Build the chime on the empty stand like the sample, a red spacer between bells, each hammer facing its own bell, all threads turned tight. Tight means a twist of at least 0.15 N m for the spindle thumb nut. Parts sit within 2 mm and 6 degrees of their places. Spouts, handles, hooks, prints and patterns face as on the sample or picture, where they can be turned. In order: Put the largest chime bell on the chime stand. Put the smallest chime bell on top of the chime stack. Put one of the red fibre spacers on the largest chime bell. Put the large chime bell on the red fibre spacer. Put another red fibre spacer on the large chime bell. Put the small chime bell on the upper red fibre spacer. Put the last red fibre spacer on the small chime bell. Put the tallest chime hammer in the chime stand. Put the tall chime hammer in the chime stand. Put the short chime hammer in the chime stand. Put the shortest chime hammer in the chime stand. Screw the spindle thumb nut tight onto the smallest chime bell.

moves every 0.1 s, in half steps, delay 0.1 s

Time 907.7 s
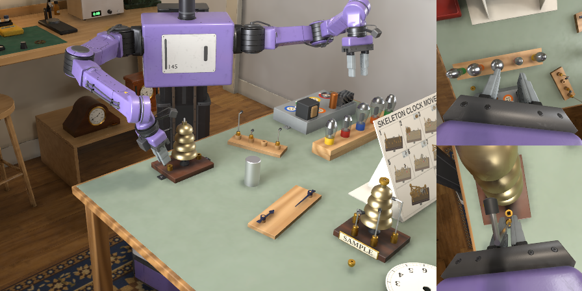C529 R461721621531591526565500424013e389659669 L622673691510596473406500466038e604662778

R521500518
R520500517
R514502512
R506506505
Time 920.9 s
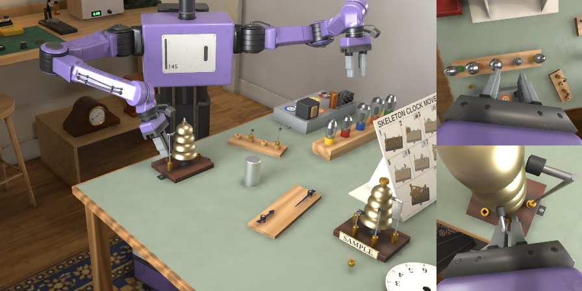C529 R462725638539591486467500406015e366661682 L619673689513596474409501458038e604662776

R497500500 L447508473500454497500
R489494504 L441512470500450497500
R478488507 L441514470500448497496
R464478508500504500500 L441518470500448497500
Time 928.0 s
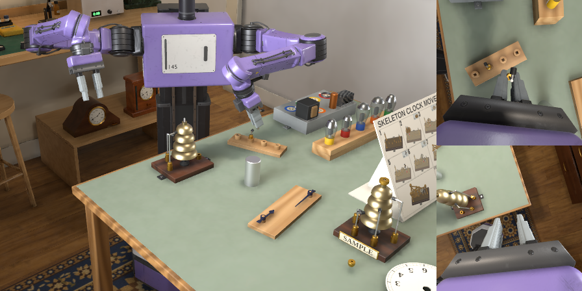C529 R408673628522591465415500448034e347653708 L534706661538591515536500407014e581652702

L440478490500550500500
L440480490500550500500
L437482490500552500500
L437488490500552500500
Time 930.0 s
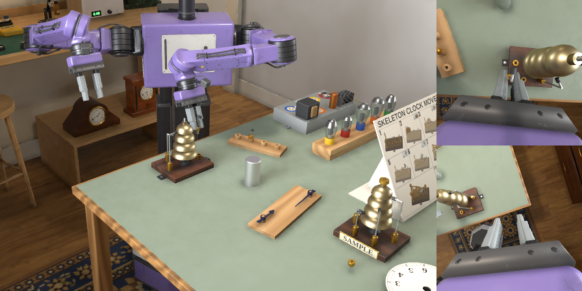C529 R408673628522591465415500448034e347653708 L483710654521591465414501448014e554651687

L444538494499550502500
L450538494499546502500
L459534496500540500500
L469532497500530500500
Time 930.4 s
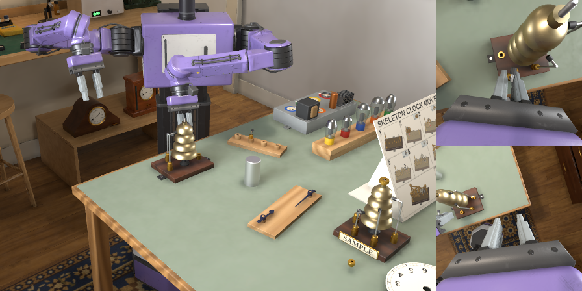C529 R408673628522591465415500448034e347653708 L475716653512591461404500472014e551655685

L477528499500522500500
L487524499
L494518500
hold
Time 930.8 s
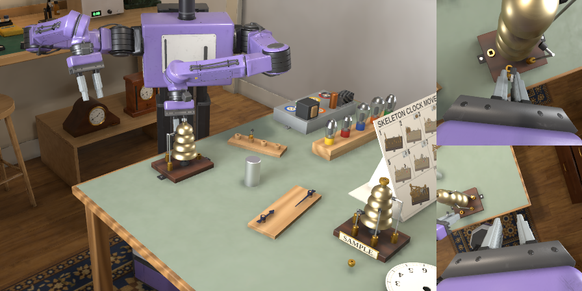C529 R408673628522591465415500448034e347653708 L472720652508591460402500482014e550658685

hold
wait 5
L501502496
L504502490
L506502481
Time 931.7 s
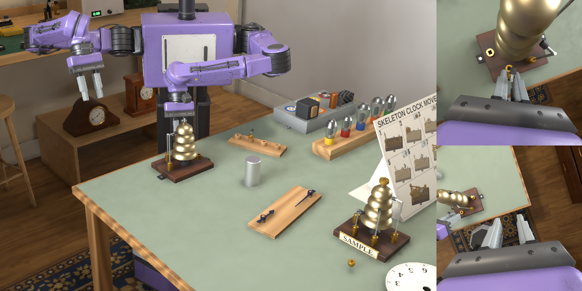C529 R408673628522591465415500448034e347653708 L472721652508591460402500482014e550658685

L507502477
L507504480
L503504487
L502508494
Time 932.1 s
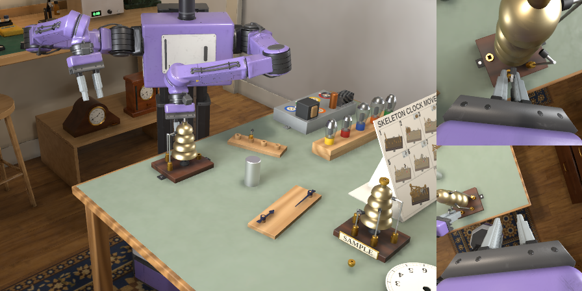C529 R408673628522591465415500448034e347653708 L473721649508591460402500482014e551659685

L500510497
L500516500
L500518500
L500520500
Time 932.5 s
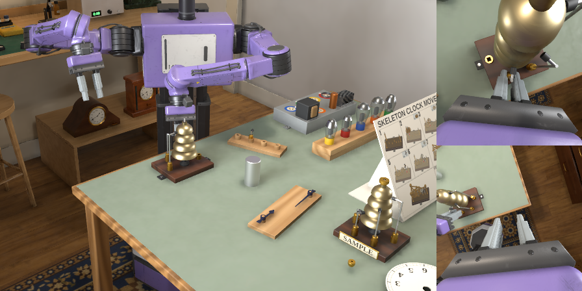C529 R408673628522591465415500448034e347653708 L473723648508591460402500482014e551660685

L500522500
L500524500
L500526500
L500524500
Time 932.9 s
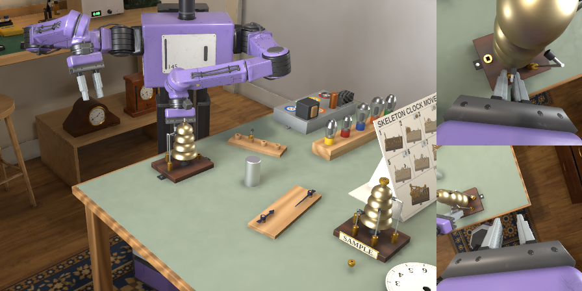C529 R408673629522591465415500448034e347653708 L473725648508591459402500482014e550661685

L500520500
L502518501
hold
hold
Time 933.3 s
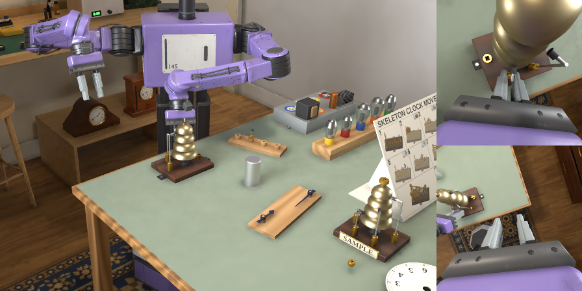C529 R408673629522591465415500448034e347653708 L473726648508591458402500482014e550661685

L502514501
R501502498 L502510501
R508502499500496500500 L502506501
R520502504500492500500 L502504501504500501521
R540502511500482500500 L502502501
R562502520500472500500
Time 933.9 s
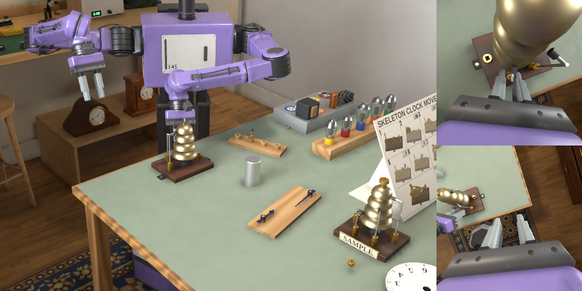C529 R409673629523591466416500446034e347653708 L473726648508591459402500482033e551661685

R584504528500462500500 L499494510
R600508534500456500500 L499490520
R609512536500452500500 L500482534
R612516539500448500500 L507472543
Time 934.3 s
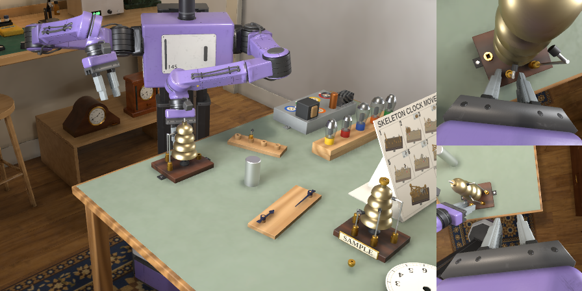C529 R425674634529591472431500428034e350650703 L473725651507591460402500482035e551661685

R612518539500448500500 L526460549
R612522539500448500500 L546450551
R612522539500448500500 L572440552
R610526538500448500500 L589430550501498498500
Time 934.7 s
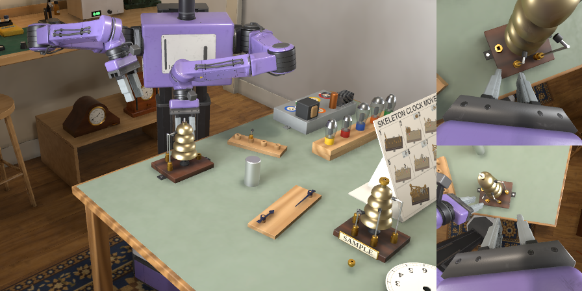C529 R442677640536592481454500411034e355647695 L479718659507591460402499482035e558656687

R609528539501448498500 L604426548
R606530539501450498500 L614424543
R606532539501450498500 L619426537500498500500
R606532539498450499500 L623428530
